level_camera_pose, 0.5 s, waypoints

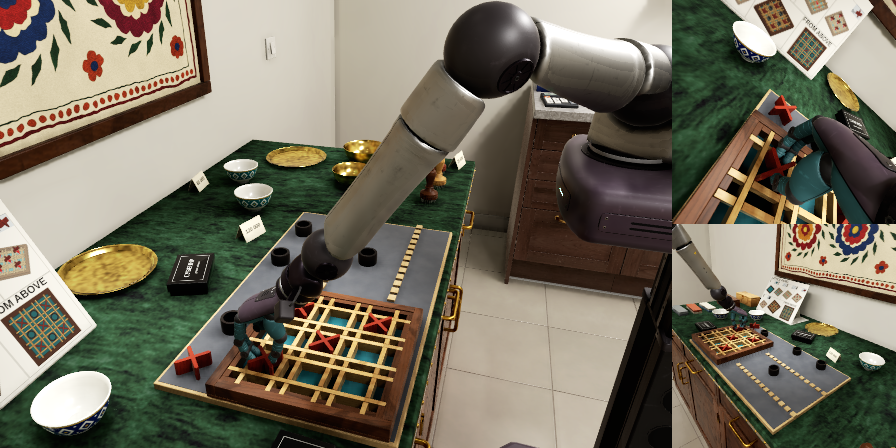R -128 583 660, 0 100 0, -95 0 30, 18, tips 15 29 124, 24 62 125, 7 61 125, -10 42 56, -22 41 51. Base. Camera 643, 0 46 89, 100 1 0
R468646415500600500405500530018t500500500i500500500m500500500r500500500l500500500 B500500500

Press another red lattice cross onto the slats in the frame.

R468647415500600500405500530004t500502500i500499500m500499499 B500500501
